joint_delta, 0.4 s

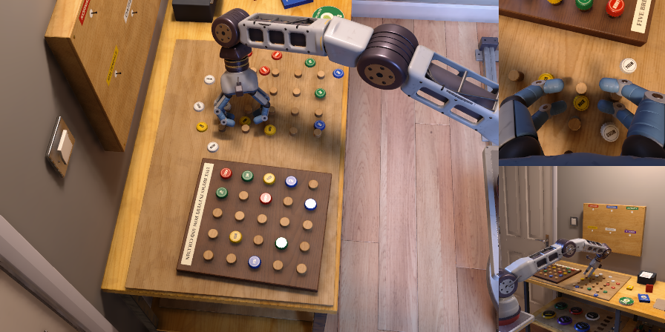R joints 18 67 39 25 91 -34, 1011 -123 38, -11 49 -86, 98 21 -1, 46, tips 18 -31 131, 18 31 130, -18 31 131, -18 -31 131. Torso joints 354. Base. Camera 821 720 1370, 11 -47 -88, -99 -11 -6

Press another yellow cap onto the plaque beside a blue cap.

R500506519498476489475t500513500i500485500m500486500r500514500 B500500500
